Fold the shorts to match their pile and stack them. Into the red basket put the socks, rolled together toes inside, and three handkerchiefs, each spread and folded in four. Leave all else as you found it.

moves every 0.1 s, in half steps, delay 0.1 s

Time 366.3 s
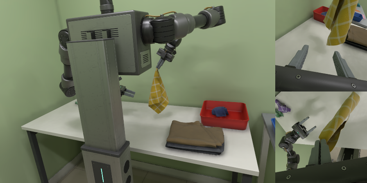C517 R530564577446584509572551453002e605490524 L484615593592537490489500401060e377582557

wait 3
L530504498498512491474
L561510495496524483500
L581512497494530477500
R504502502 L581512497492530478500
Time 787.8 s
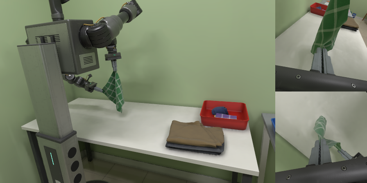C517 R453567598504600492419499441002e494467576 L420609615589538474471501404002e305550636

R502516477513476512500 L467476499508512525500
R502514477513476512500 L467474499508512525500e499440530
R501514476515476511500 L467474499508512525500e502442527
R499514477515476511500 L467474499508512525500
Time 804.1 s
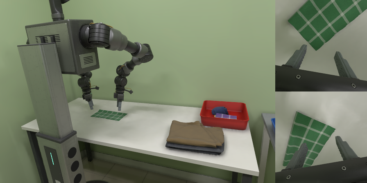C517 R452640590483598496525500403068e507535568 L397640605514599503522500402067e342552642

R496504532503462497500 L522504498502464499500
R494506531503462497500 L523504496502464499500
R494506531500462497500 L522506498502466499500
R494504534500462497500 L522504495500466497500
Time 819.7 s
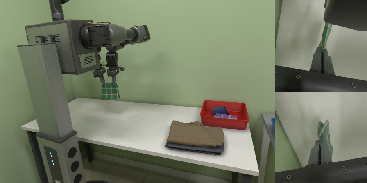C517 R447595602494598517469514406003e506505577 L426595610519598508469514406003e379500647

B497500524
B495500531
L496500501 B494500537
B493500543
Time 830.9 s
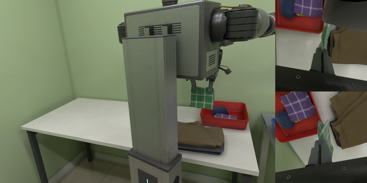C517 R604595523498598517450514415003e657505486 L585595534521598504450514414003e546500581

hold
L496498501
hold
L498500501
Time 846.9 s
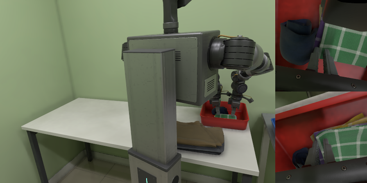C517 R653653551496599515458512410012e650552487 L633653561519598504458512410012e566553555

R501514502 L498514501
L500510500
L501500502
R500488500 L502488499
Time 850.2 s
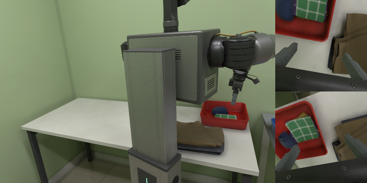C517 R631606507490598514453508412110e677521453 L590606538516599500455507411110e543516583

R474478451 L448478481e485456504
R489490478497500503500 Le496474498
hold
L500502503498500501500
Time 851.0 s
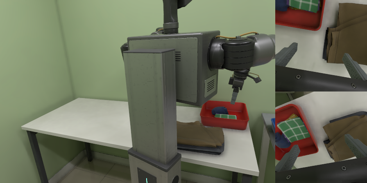C517 R626602500487598513452505412110e678520450 L581602535514599498455505411110e541510584

hold
hold
hold
L500500500
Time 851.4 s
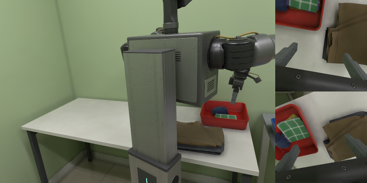C517 R627602500487598513452505412110e678520450 L581602535514599498455505411110e541510584

hold
hold
hold
hold
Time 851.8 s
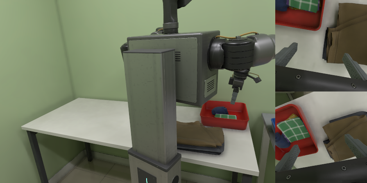C517 R626602499487598513452505412110e678520450 L581602535514599498455505411110e541510584

hold
hold
hold
hold
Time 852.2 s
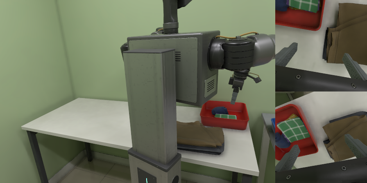C517 R627602500487598513452505412110e678520450 L581602535514599498455505411110e541510584

done
